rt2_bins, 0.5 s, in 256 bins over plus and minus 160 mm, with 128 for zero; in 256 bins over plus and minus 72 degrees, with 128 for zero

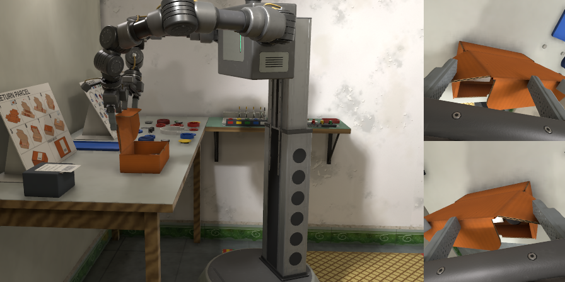R 539 -75 192, 18 35 -92, -43 -81 -40, 104. L 611 91 193, -12 -37 -92, -29 -88 39, 102. Base. Camera 817 1665 459, -33 -92 -22, -94 33 0

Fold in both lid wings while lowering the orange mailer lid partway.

0 119 142 121 146 117 88 45 111 124 122 106 133 166 44 128 128 128
